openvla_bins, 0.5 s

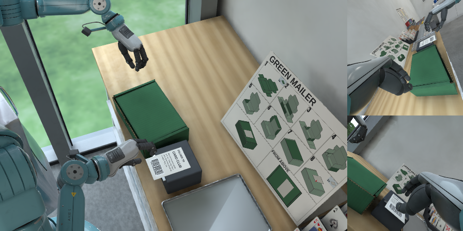R -85 113 1122, 49 22 84, 71 -66 -25, 30, tips 15 25 124, 21 69 125, 4 70 125. L -126 -164 1314, 12 73 67, -82 -31 48, 8, tips 15 -35 124, 21 -58 126, 4 -58 126. Base. Camera 1908, -1 -62 -79

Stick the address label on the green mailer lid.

124 144 125 126 157 136 66 128 128 128 128 128 128 128 128 128 134 122 139 147 138 151 0 128 123 128 128 133 127 128 132 128 128 128 128
